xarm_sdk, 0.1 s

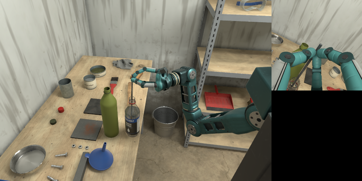R 251 475 352, -2 100 0, 100 2 0, 2, tips 0 -11 153, 7 4 150, -7 4 151. Camera -454 365 820, 79 12 -60, 15 -99 0
arm.set_servo_cartesian([251.0, 474.6, 351.9, -11.1, -89.9, -77.9])
arm.set_gripper_position(10)
arm.move_thumb(0.0, -11.1, 153.0)
arm.move_index(7.5, 4.3, 150.3)
arm.move_middle(-6.7, 3.9, 150.9)

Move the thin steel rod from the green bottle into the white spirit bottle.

arm.set_servo_cartesian([251.1, 474.7, 340.8, -2.1, -89.9, -87.0])
arm.set_gripper_position(0)
arm.move_thumb(0.0, -4.1, 149.8)
arm.move_index(4.5, 2.8, 148.5)
arm.move_middle(-2.3, 1.7, 148.5)
